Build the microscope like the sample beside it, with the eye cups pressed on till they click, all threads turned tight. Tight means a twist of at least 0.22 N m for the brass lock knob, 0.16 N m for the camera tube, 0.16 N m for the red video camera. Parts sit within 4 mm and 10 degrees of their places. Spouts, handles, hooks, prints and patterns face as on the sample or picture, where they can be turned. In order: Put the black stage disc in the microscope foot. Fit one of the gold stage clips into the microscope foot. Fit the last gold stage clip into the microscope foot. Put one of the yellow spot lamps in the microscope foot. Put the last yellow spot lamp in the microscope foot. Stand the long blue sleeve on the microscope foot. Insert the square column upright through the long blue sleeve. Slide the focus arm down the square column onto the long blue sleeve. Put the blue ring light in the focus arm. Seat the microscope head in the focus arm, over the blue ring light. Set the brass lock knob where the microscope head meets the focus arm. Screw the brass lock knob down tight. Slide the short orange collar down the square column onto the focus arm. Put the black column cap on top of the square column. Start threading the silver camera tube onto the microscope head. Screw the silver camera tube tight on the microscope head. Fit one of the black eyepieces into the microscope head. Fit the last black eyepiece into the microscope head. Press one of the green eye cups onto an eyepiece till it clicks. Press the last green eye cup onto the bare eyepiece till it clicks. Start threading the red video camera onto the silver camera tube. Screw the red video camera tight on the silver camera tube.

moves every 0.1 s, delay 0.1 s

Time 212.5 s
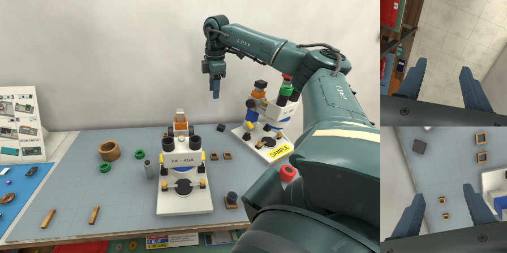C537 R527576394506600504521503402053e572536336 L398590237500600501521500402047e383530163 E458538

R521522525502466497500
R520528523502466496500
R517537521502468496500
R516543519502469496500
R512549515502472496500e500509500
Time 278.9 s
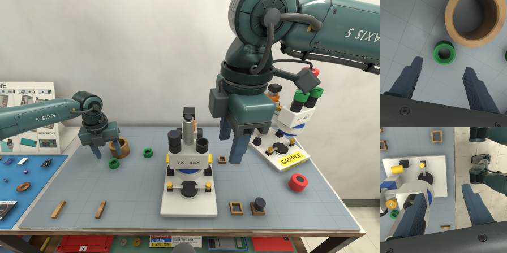C537 R526563302500600502513502401050e599521293 L428619351500600500596500527057e393547287 E498538

R550524506499505500500
R546530513499504500500
R540536515499504499500
R530544512499504499500
R522550509
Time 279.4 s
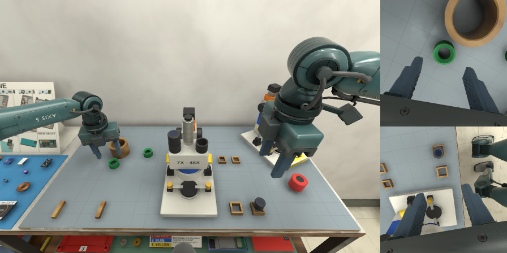C537 R548581308500600500505500400050e617535280 L428619351500600500596500527057e393547287 E498538

R515554506500502500500e510521490
R510554504500502500500e506519494
R506550502500502500500e502517498
R503544501
R502533501
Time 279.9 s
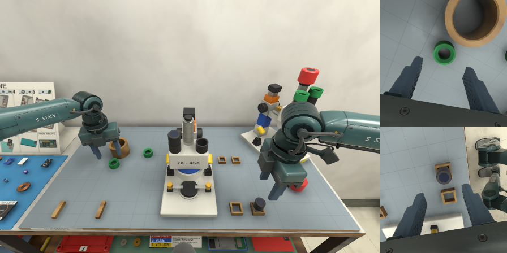C537 R554608310500600500501500400050e620545277 L428619351500600500596500527057e393547287 E498538

R501521500
R500510500
hold
hold
hold
R499508500
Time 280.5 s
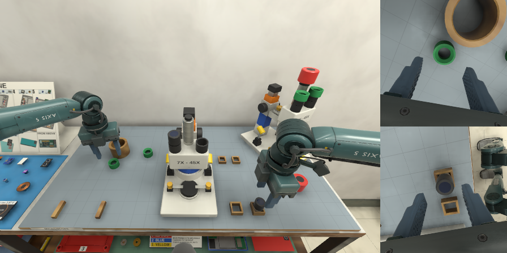C537 R554613310500600500501500400050e620547277 L428619351500600500596500527057e393547287 E498538

R498517499500501500500
R498524499
R499526499
R499521499
R500514500501500500500
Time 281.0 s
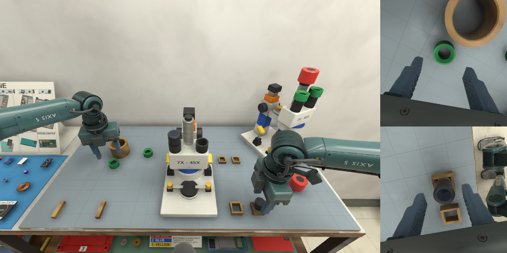C537 R553624309500600500501500400050e619552279 L428619351500600500596500527057e393547287 E498538

R500507500
hold
hold
R500500500500500500466
hold
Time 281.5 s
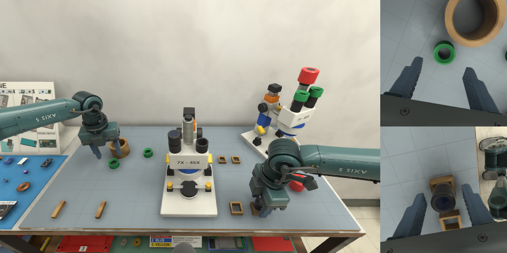C537 R553626309500600501501501400049e618553279 L428619351500600500596500527057e393547287 E498538

hold
hold
hold
hold
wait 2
R500492500
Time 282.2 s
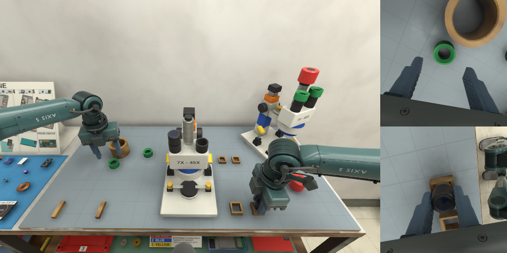C537 R553626309500600501501501400028e618553279 L428619351500600500596500527057e393547287 E498538

R500484500
R500479501
R500477500
R499474500e501487500
R497472501
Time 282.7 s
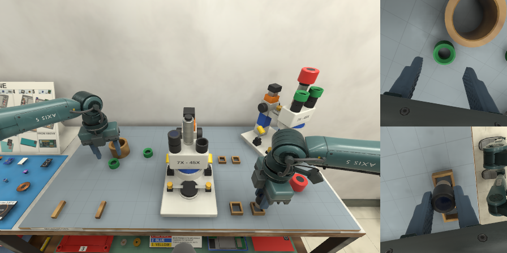C537 R553617309500600501501501400028e619548278 L428619351500600500596500527057e393547287 E498538

R493469502
R489466503
R483462504
R477460505
R471458507501501500500
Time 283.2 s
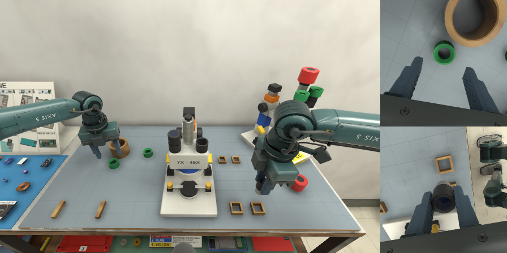C537 R547599311500600501501501400028e615541284 L428619351500600500596500527057e393547287 E498538

R468457509e472477524
R467457508e471475522
R466457508
R466457508
R466457509501501500500
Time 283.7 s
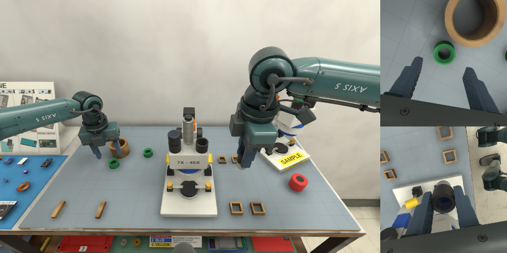C537 R530576315501600502500502400028e599529295 L428619351500600500596500527057e393547287 E498538

R466457509
R466459508
R467472508501500500500
R470487508
R481502505
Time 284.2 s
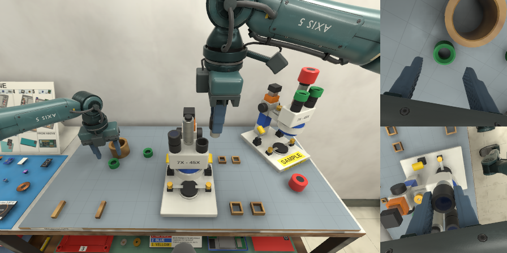C537 R512557320501600503499503400028e581519301 L428619351500600500596500527057e393547287 E498538

R493510502
R500509500
R501504500
hold
hold
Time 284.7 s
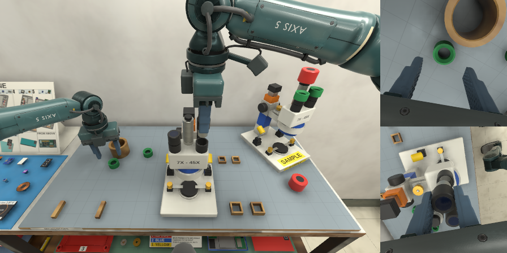C537 R509560321501600503499503400028e579520302 L428619351500600500596500527057e393547287 E498538

R500506499
R499512498
R499513499
R500510500
R500510500
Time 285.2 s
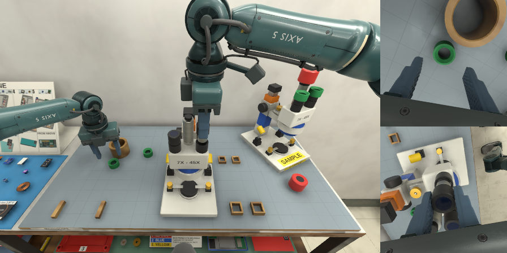C537 R509564320501600503499503400028e580523302 L428619351500600500596500527057e393547287 E498538

R500509500e502501500
R500509500
R500508500
R500508500
R500507501
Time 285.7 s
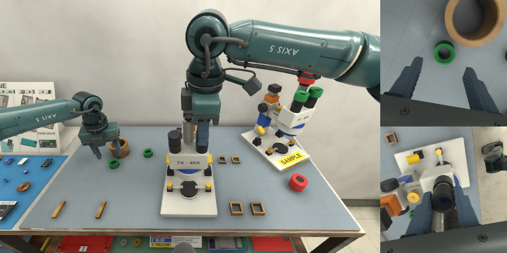C537 R509569320501600503499503400028e580524303 L428619351500600500596500527057e393547287 E498538

R500505500
R500502500
hold
R500502500500500500500
R500500500
hold
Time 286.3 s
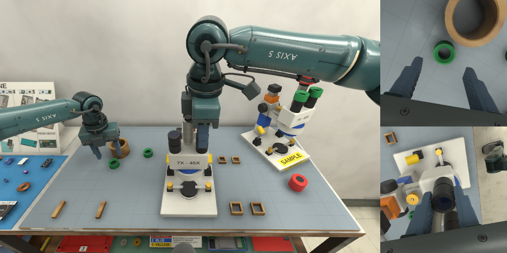C537 R509570320501600503499503400028e581525303 L428619351500600500596500527057e393547287 E498538

hold
hold
R500500500500500500510
hold
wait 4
R500491500 L500507501
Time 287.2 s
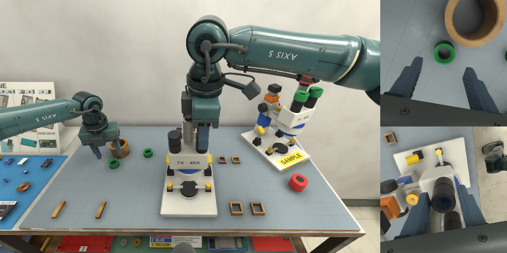C537 R509570320501600503499503400038e581525303 L428619351500600500596500527057e393547287 E498538

R502483500 L501514502
R509479500500501500500 L501521502
R519483501500502500529 L501524502
R533499504500503500500 L501523501499499500500
R545517506499504500500 L501520501
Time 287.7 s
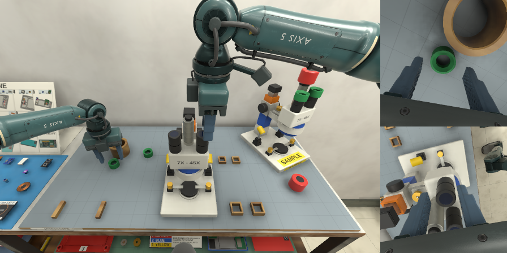C537 R515563321501600504497504400045e587523300 L428628352500600500596500527057e396552288 E498538

R551527506499504500500 L500516501
R551528506499504500500 L500511500
R550527506500504500500
R550527506500504500500 L500502500500500500466
R551527506499504500500e534513472 L500500500
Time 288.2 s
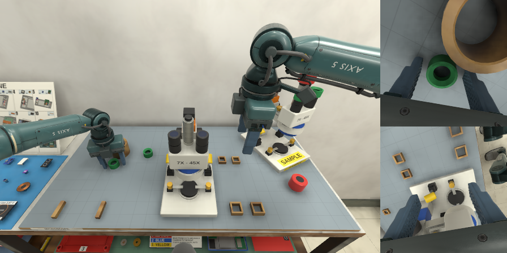C537 R541576324500600503489503401067e609533289 L428634352500600499596500527057e397554289 E498538

R551527506499504500500
R551527507500504500500
R550527506500504500500 L500500500
R551527506499505500500
R550527506499505499500
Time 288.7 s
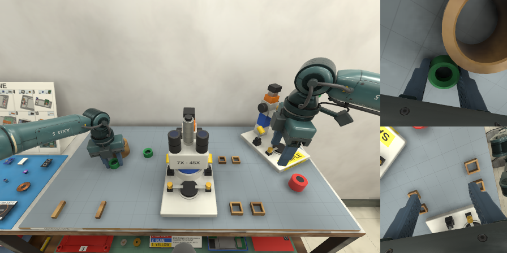C537 R568591327499600501482501402067e623540273 L428634352500600499596500527037e397554289 E498538

R548530506500504499500
R544534505500503500500
R535537504500503500500
R524537503
R512529502
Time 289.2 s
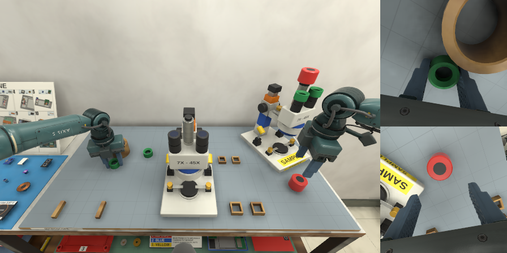C537 R590608329500600500475500403067e627546265 L428634352500600499596500527037e397554289 E498538

R505520501
R501510500
hold
hold
hold
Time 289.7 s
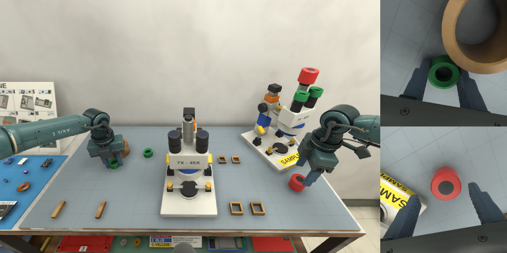C537 R592616329500600500475500403067e628548265 L428634352500600499596500527037e397554289 E498538

L500493500
L500485500
L500479500
L501476499500501500500
L504473498
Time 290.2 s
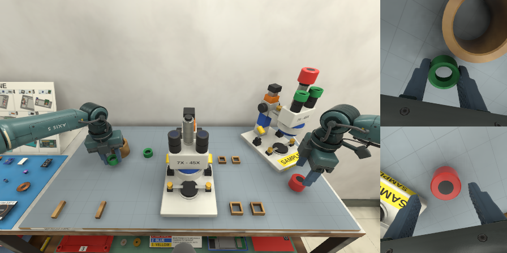C537 R592615329500600501475500403067e628548265 L428626352500600499596500527037e395551288 E498538

L507470497500502500500
L511468494500504500500
L516465491500506500500
L524464487500509500500
L531464484500511501500
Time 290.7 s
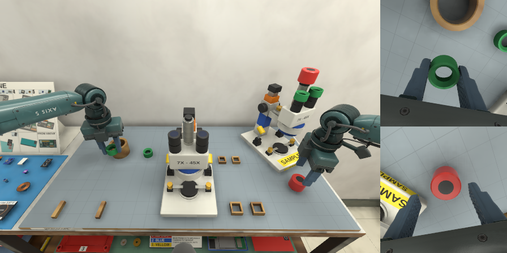C537 R592615329500600501475500403067e628548265 L436609348500600500598500518037e393543287 E498538

L535464483500512500500e505480503
L536464482500512500500
L535465481500512500500
L535465482500512500500
L536464482500513500500
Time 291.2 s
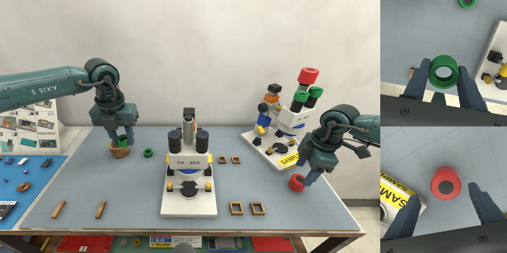C537 R592615329500600501475500403067e628548265 L454590339500600501600500495037e397534289 E498538

L536464482500512500500
L536463481500512500500
L535464482500512500500
L535464482500513500500
L535464482500513500500
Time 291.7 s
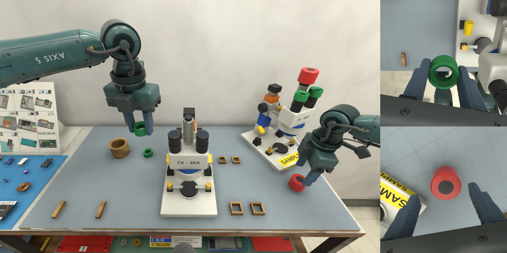C537 R592616329500600500475500403067e628548265 L473570329500600501596501473037e407524293 E498538

L536464481500513500500e527477506
L536468481500512501500e528478505
L533481483500511501500e526486505
L529496486500510500500e521495505
Re499497502 L517507492500506499500
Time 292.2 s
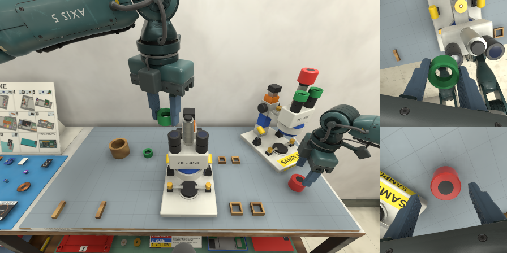C537 R592616329500600500475500403067e627548265 L491557320499600502588502453037e421516296 E498538

L507512497
L501509500500501500500
hold
R500500500 L500501500
hold
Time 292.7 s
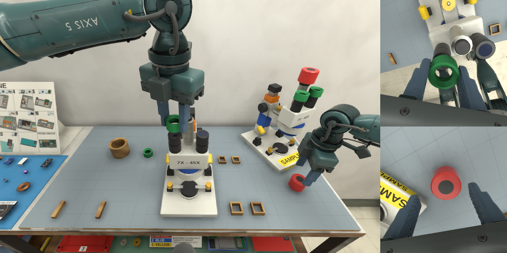C537 R592615329500600501475500403067e627547265 L492561319500600502587501450037e422517297 E498538

L499501500
L499506500
L498511500500500499500
L498512500
L498510501
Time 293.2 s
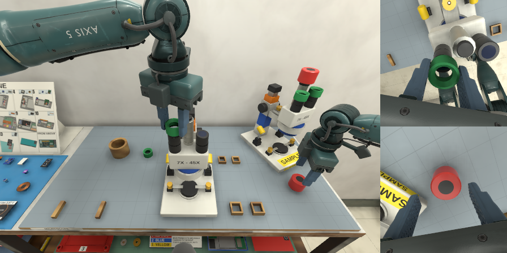C537 R592615329500600501475500403067e628547265 L492564319500600502587501450037e420519297 E498538

L499509501
L500509500
L500509500
L500508500
L500510501
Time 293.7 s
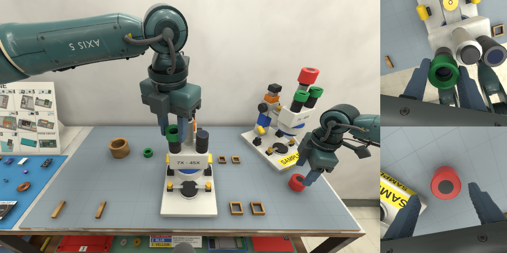C537 R592615329500600501475501403067e628547265 L492568320501600502587501450037e420521298 E498538

L500513501
L500515501
L500517502
L500517502
hold
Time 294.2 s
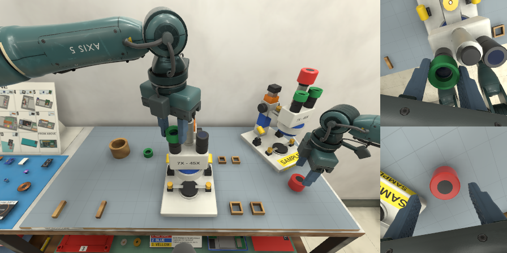C537 R592615330500600501475501403067e628547266 L492569320501600503587501451037e419522299 E498538

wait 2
L500511502
L500508502
L500505501
L500503501499500501510
L500502501499500501509
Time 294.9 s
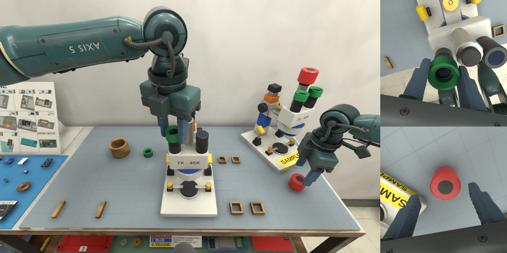C537 R592615329500600501475501403067e628547265 L492568320501600502587501450037e419522298 E498538

hold
hold
hold
hold
L500491500
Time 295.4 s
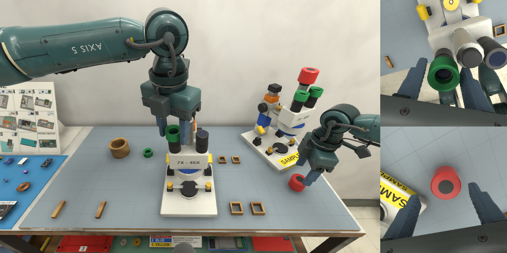C537 R592615329500600501475500403067e628547265 L492569320500600502587501450046e420522298 E498538

L500480499
L500470500
L498466502500498500512
L492470510500493499500e500484494
L485478519500488499500
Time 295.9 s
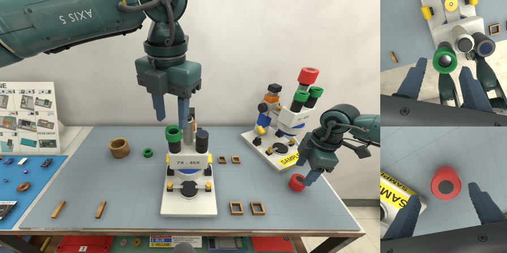C537 R592615329500600501475500403067e627547265 L490555321500600502589500454055e421515296 E498538

L479496527499484500500
L477513532499482500500
L476523534500481500500
L475525534501481500500
L475525534500481499500
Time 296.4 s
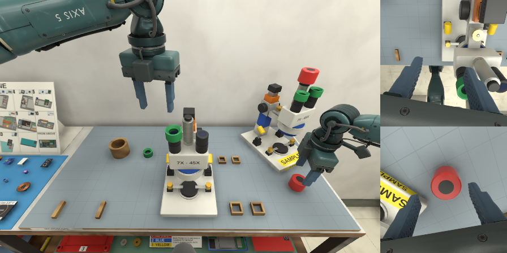C537 R592615329500600501475500403067e627547265 L478560338500600501599500485058e417519296 E498538

L476527534500481499500
L476530533500480500500
L477533532500481500500
L478538530500481500500
L479543529501482500500
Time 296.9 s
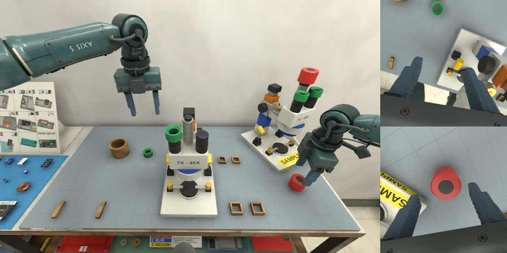C537 R592615329500600501475500403067e628547265 L466577355501600500598500521058e416528299 E498538

L482547525501484500500
L485549521500485500500
L488552517500487500500
L491553514500490500500
L494550509501492500500
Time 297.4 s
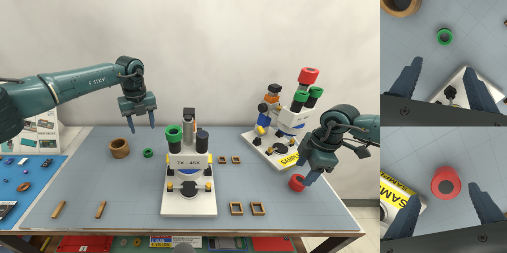C537 R592615329500600501475500403067e628547265 L458604365500600499589500545058e419542301 E498538

L497543505501494500500e506517502
L499531503501496500500e505511501
L500520502e505510502
L500510500500499500500
hold
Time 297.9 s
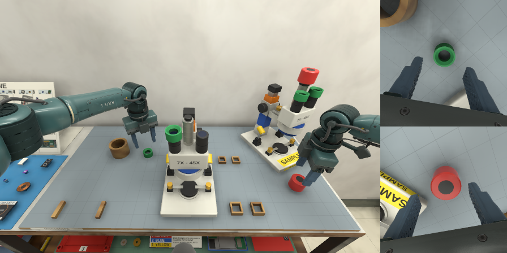C537 R592615329500600500475500403067e627547265 L457619366500600500586500551058e422549302 E498538

L500500500
hold
L500501500
L500506500
L501513500500501500500
L502520500
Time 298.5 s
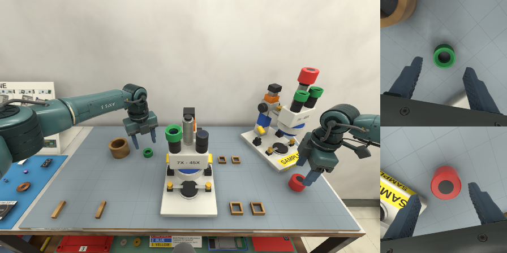C537 R592615329500600501475500403067e628547265 L458622367500600500586500551058e422550302 E498538

L501523500
L500522500
L500520501
L501515501
L500510500
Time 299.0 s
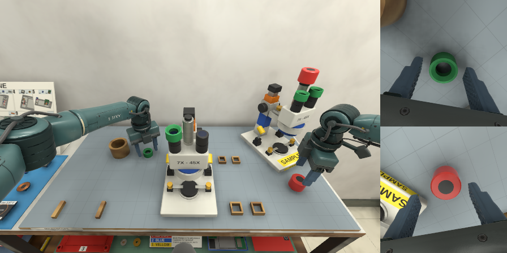C537 R592615329500600501475500403067e628547265 L458633367500600500586500551058e426556302 E498538

hold
hold
hold
L500500500500500500466
hold
hold
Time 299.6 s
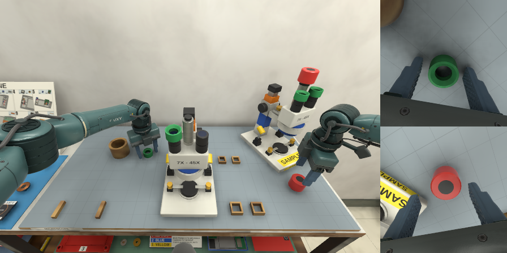C537 R592615329500600501475500403067e628547265 L458634366500600500586500551048e426557302 E498538

hold
hold
hold
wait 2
L500491500
L500481500
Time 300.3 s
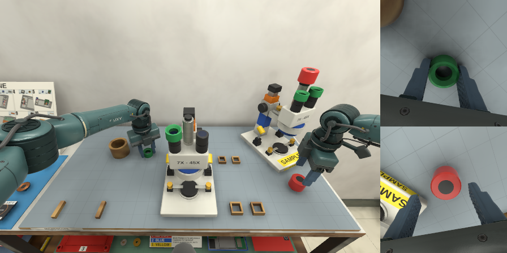C537 R592615329500600501475500403067e628547265 L458634366500600500586500551037e425556302 E498538

L500470500
L501463499500501500500
L503459497
L504458496499501500500
L505458495499501500500
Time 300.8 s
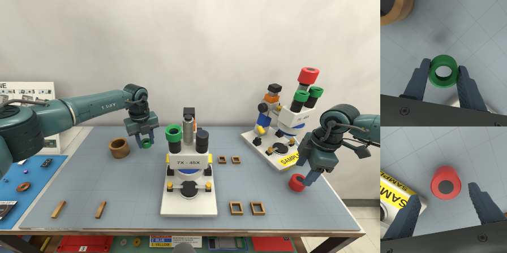C537 R592615329500600501475500403067e628547265 L458616366500600500587500550037e421546302 E498538

L507457493500502500500
L510458490500502500500
L512458488500502500500
L515458486500502500500
L517458484500503500500
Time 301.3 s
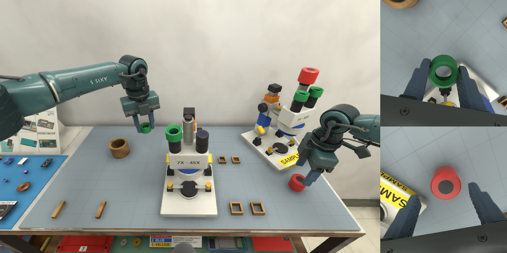C537 R592615329500600500475500403067e627547265 L463593361500600500588500547037e418534300 E498538

L520460481500503500500
L523462479500503500500e504477497
L526464476500503500500
L528465474500504500500
L530467472500504500500
